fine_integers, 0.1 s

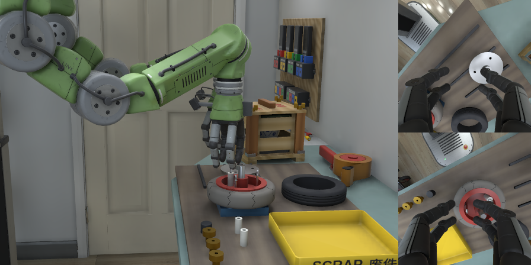R 456 -34 140, 0 0 -100, 41 91 0, 33, tips 19 -25 147, 18 24 147, -18 24 146, -18 -25 146. L 487 227 119, 0 1 -100, 72 70 0, 58, tips 18 37 147, 18 -37 147, -18 -36 146, -18 36 147. Base. Camera 275 -1089 442, 11 97 -22, 99 -11 1
45594,-3402,14001,6625,30707,-34,3267,1870,-2462,14682,1842,2405,14672,-1842,2441,14641,-1842,-2454,14631,48653,22716,11861,-12178,-28906,-97,5757,1830,3686,14688,1842,-3671,14666,-1842,-3619,14636,-1842,3630,14682,0,0,0

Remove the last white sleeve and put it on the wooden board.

46275,1938,13332,12999,28620,86,3267,1872,-2468,14680,1842,2413,14666,-1842,2451,14636,-1842,-2463,14626,48650,22749,11847,-12181,-28911,-78,5723,1831,3748,14664,1842,-3693,14671,-1842,-3596,14660,-1842,3608,14685,2,12,3
